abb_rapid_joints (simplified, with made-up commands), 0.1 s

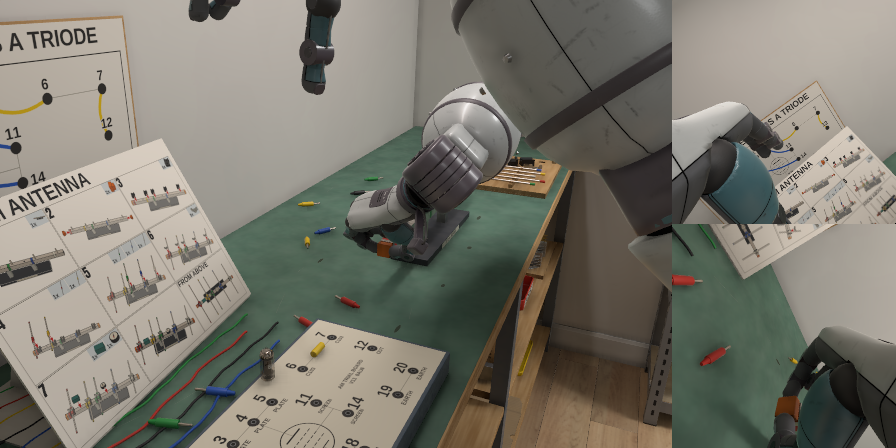R joints 90 -3 -98 86 28 -114 76, 643 170 74, 4 -58 -82, 100 -4 7, 8, tips 25 37 132, 27 75 135, 9 56 79. L joints 34 58 28 114 69 -78 1, 625 549 452, 42 -7 -91, -89 15 -42, 119, tips 21 14 152, 30 -130 154, 6 -130 154. Torso joints 508. Base. Camera 286 1056 498, 42 -83 -37, -89 -46 0
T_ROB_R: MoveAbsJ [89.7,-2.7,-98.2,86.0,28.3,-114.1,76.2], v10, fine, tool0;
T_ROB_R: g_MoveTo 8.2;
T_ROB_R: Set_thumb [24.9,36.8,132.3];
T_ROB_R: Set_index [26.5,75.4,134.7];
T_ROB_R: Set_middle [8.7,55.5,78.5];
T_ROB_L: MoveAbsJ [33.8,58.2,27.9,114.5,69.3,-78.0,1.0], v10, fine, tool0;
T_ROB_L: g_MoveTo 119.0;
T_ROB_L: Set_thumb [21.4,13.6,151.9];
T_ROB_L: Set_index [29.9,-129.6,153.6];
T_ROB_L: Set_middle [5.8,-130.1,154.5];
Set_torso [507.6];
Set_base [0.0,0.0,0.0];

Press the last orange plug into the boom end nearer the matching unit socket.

T_ROB_R: MoveAbsJ [89.6,-1.9,-98.1,86.8,28.2,-114.0,76.4], v40, fine, tool0;
T_ROB_R: g_MoveTo 0.0;
T_ROB_R: Set_thumb [24.2,52.1,126.3];
T_ROB_R: Set_index [29.5,59.6,126.2];
T_ROB_R: Set_middle [8.7,55.1,79.2];
T_ROB_L: MoveAbsJ [33.9,58.2,27.8,114.7,69.2,-78.0,1.2], v10, fine, tool0;
T_ROB_L: Set_thumb [21.4,13.5,151.9];
Set_base [0.0,0.1,0.0];
